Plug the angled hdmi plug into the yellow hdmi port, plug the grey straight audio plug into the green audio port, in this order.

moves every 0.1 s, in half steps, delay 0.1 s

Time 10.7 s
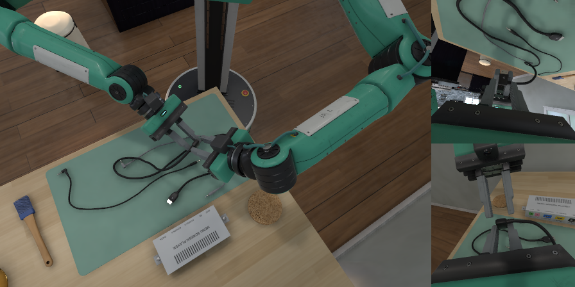C568 R492646300571550451443500418019e370605367 L494640300436563544443500418028e603602333

L496502505
L496502505
hold
L498500506
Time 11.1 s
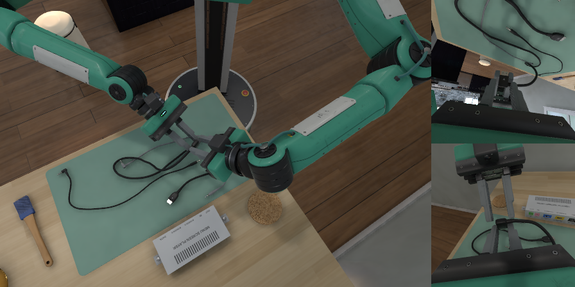C568 R492646300571550451443500418019e370605367 L493641300436563544443500418028e602602333

L498500506
L501498503
hold
hold
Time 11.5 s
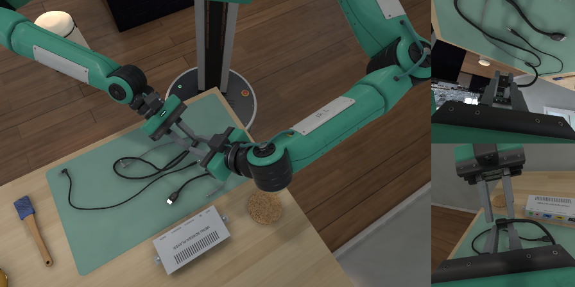C568 R492646300571550451443500418019e370605367 L493641300436564543443500418029e602602333

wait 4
L501498503500500500471
hold
hold
hold
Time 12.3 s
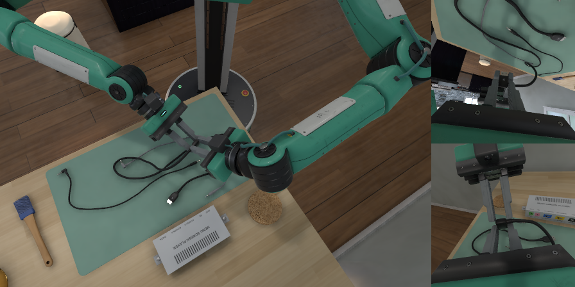C568 R492646300571550451443500418019e370605367 L494641300436563544443500418019e602602333

hold
hold
hold
hold
L500500504
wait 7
R500498500500500500517
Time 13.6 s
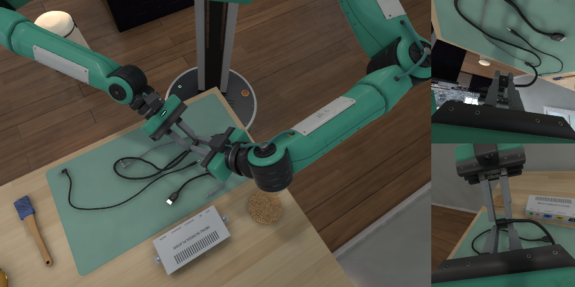C568 R492647301571550451443500418019e370605367 L494641300436563543443500418019e602602333

hold
hold
hold
R497496507
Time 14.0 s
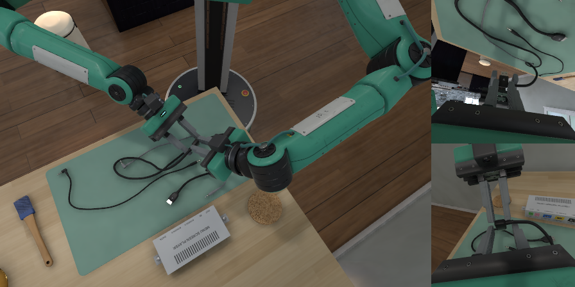C568 R492646300571550451443500418036e370604367 L494641300436563544443500418019e602602333

R486488514
R472478523 L505492498
R456468532 L514482491498500499500
R447466533501504503500 L512484479493504491500
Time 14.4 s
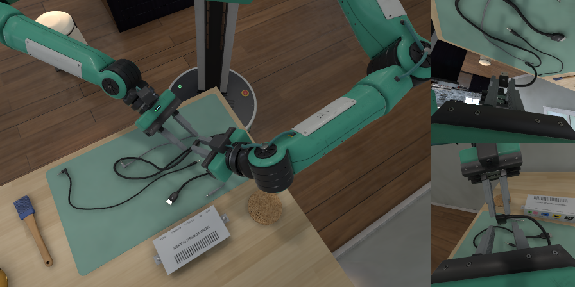C568 R486643304571550451443500418036e365601372 L495640299436564544443500418019e603601333

R442468529502506505500 L497498469481508476500
R440474522506510507500 L479512464474512467500
R432482515509516510500 L473520464469514463500
R430484510510520512500 L473522464468514462500
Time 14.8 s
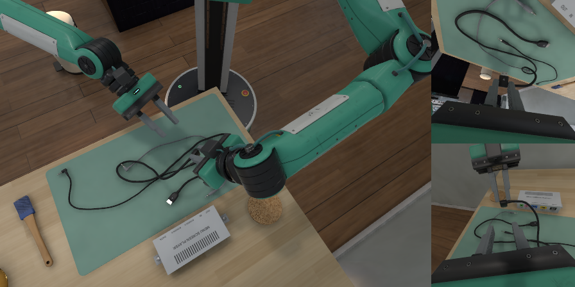C568 R473637309564556447437500423036e357594382 L492642292455581536437500423019e591593328

R429486507511522515500 L473520464468514462500
R430488505513524516500 L474520462467514464500
R430490505516524515500 L476520463464514465500
R428490504516526515500e487468523 L476520463463514467500
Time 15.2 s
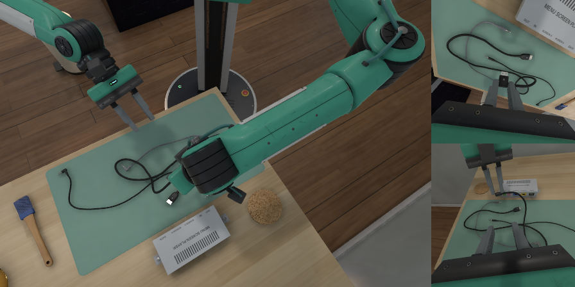C568 R457635310549567444424500435036e352589389 L486646283482597518429500430019e574584324

R428490504517524513500e486472525 L476520463463514467500
R430490503517524513500 L474520462461514468500
R433490502517522511500 L474520462460514470500
R444490502514520509500 L475520465460516470500
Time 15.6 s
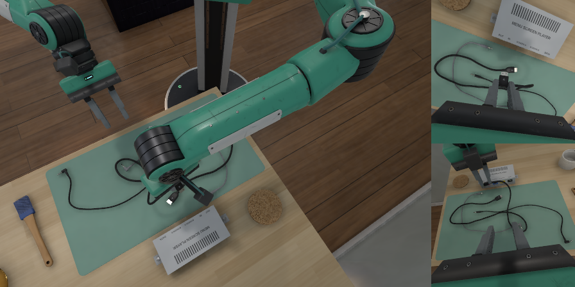C568 R443634311534576445415500447036e349585394 L481650276504600496423500436019e561580324

R458492503510514508500 L475520465461514472500
R477496504507508505500 L475520465461514474500
R491496501 L477520465462514475500
L481518471467512479500
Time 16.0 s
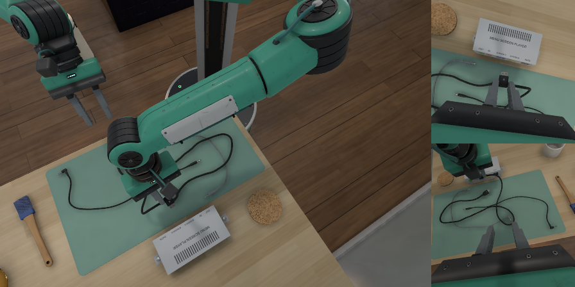C568 R435633311527581448411500455036e348583397 L475655267523590464416500446019e542578327

L486512480473510486500
L494506489484506492500
L499502497493502497500
R503498503
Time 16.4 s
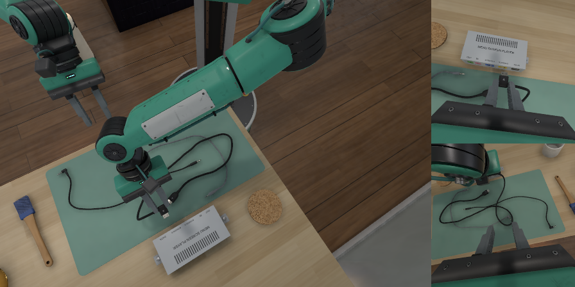C568 R435632311526581448411500455036e348583397 L472657264528583452414500450019e536579329

L501500503
R501498503500502500500
hold
hold
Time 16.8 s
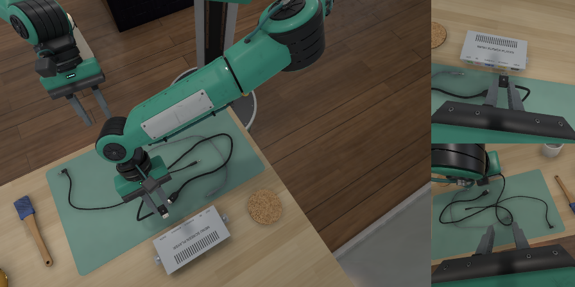C568 R435632311526581447410500456036e348583397 L472658264528583452414500450019e535579329

hold
R504498501
L506496502
R504498501
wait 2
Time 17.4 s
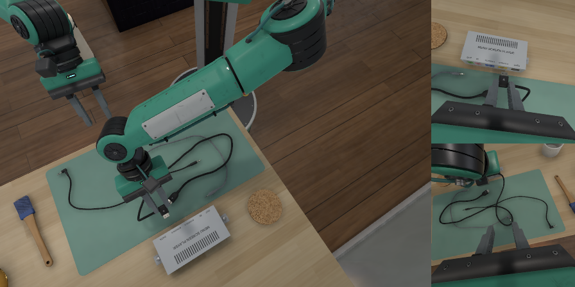C568 R435632311526581447410500456036e348583397 L473657264528583452414500450019e536579329

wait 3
L504512501498500499500
L504528500496500499500
L504538500495500496500
L507540498493500495500
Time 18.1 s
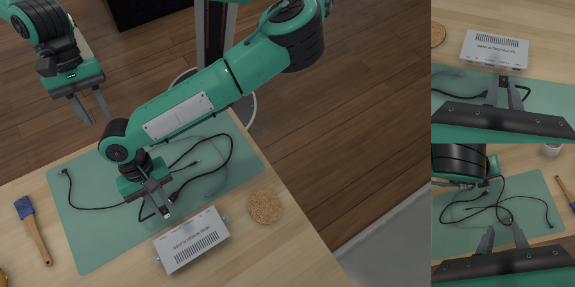C568 R435632311526581447410500456036e348583397 L473661263529582451414500450019e534582329

L506542500493500497500
L507540498494500498500
L508530495496500499500e492538503
L511518489e499534502
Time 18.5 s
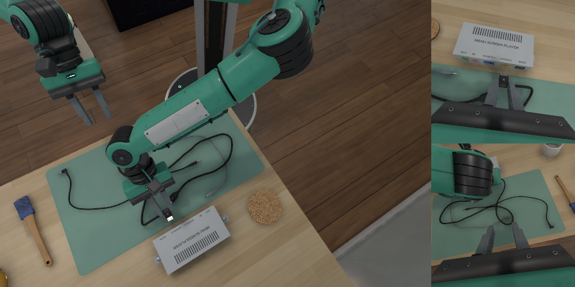C568 R435632311526581447410500456036e348583397 L474669263531580448414500449019e533586330

L512508490498502499500e500520500
L511500489e497510501
Le497510501
hold
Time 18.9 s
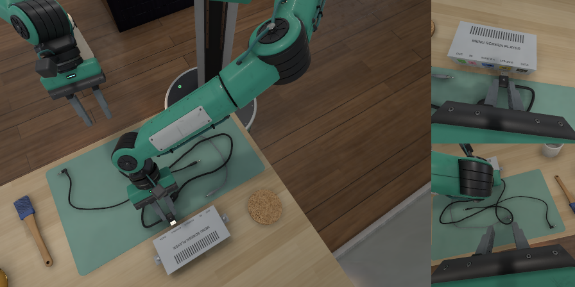C568 R435632311526581447410500456036e348583397 L476672260531579446413500450019e534590329

hold
hold
hold
hold
hold
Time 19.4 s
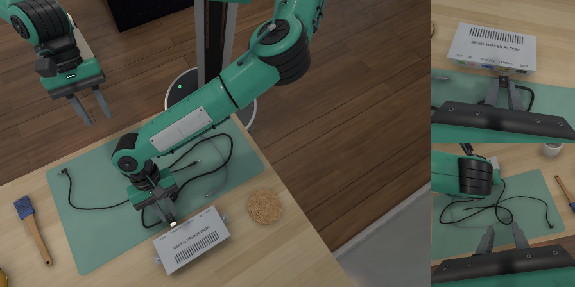C568 R435632311526581447410500456036e348583397 L476672260531579447413500450019e534591329

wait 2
L504498501
L506498500
L508498497
L506498496
L506498496
L506498496
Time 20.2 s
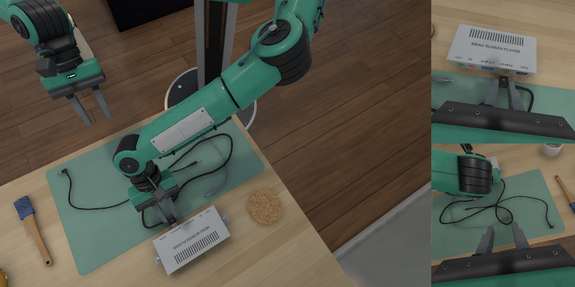C568 R435632311526581447410500456036e348583397 L476672259531579447413500450019e534591329

L508498495
L508498495
L510498491
L511500487
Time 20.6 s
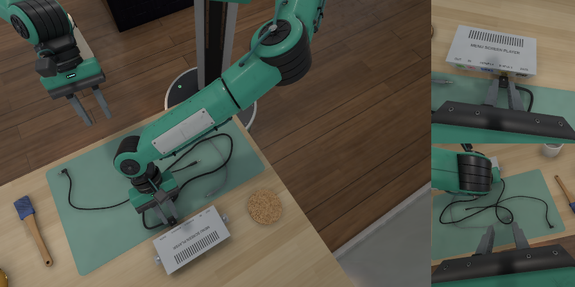C568 R435632311526581447410500456036e348583397 L477672258531579447413500450019e534591329

L515502484
L516502480
L519502477
L515504482
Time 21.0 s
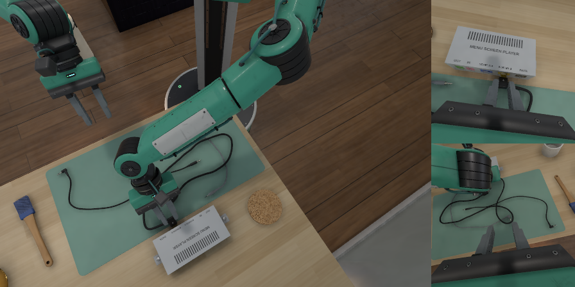C568 R435632311526581447410500456036e348583397 L477672257531579447413500450019e535591329

L511500489
L512504490
R502498501 L513504488
hold
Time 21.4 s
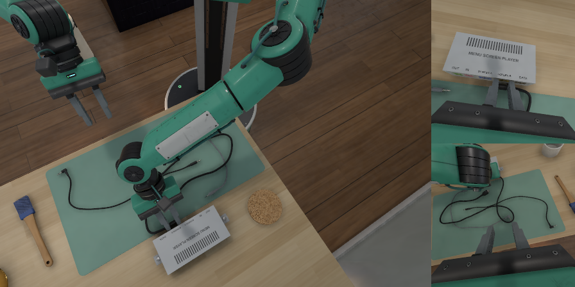C568 R435632311526581447410500456036e348583397 L479671254530579447413500451019e535592329

hold
L507504498
L502502505
R502498501 L499502508501500498500
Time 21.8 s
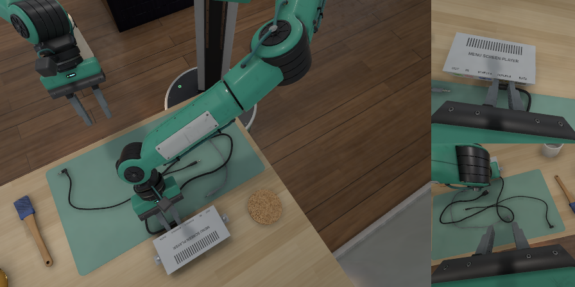C568 R435632311526581447410500456036e348583396 L479671254531579447413500450019e535591329

L498504512
L496506516504500501500
L495508518
R504498501 L494510517503500503500
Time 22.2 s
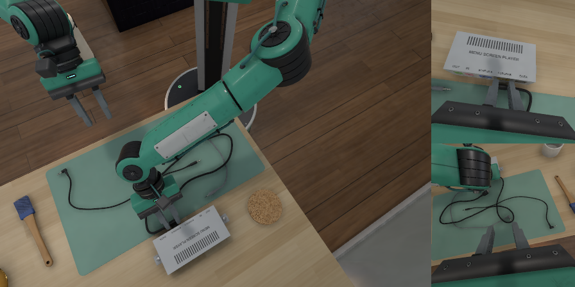C568 R435632311526581447410500456036e348583397 L478672256531579447413501450019e535591329

L494512517
L492512514504500501500
L492512514506502502500
L493510512
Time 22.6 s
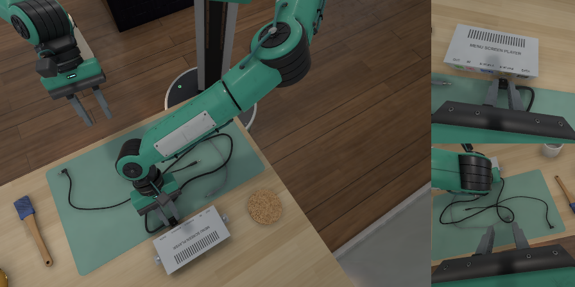C568 R435632311526581447410500456036e348583397 L477674258531580448414501450019e534593330

L496508511503502503500
L496510511503500503500
R501498503 L496510509503500503500
L497508507
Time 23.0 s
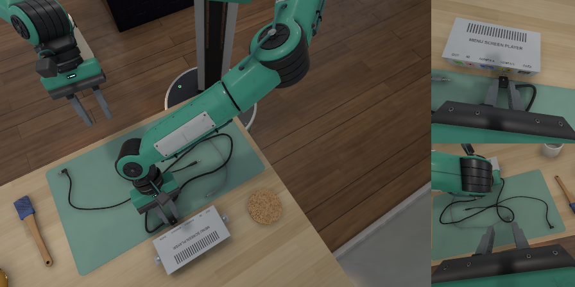C568 R435632310526581447410500456036e348583397 L477676259529581449413500450019e534593329

L498506506
hold
hold
hold
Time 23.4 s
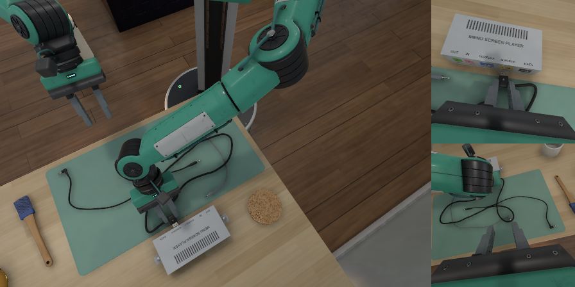C568 R435632311526581447410500456036e348583397 L476676259529581450414500450019e534594330

L498498506
L498492506500500500500
L500486506
L500484506498498499500
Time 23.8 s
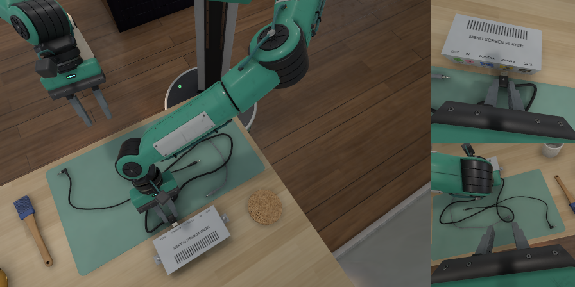C568 R435632310526581447410500456036e348583397 L476676260529581450414500449019e534593330

L500482504496498499500
L501484503
L504488500
L507494498
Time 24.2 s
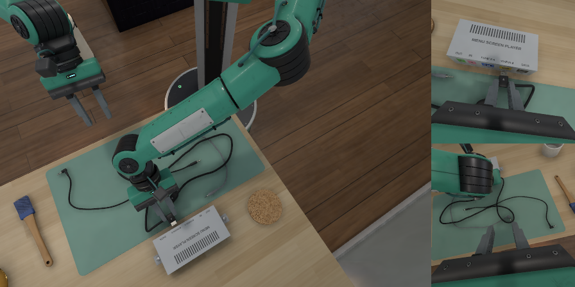C568 R435632311526581447410500456036e348583397 L476672260530580449414500449019e534591329

L507496498
L505498498
hold
hold
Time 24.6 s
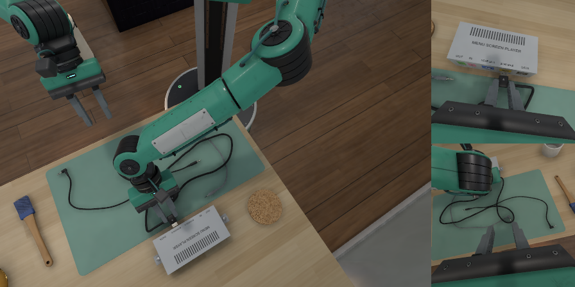C568 R435632311526581447410500456036e348583397 L476672259530580449414500449019e535591329

hold
L504498501501500498500
L504498501501504496500
L502498501502508494500
L502496501505508493500
L501496503504506495500
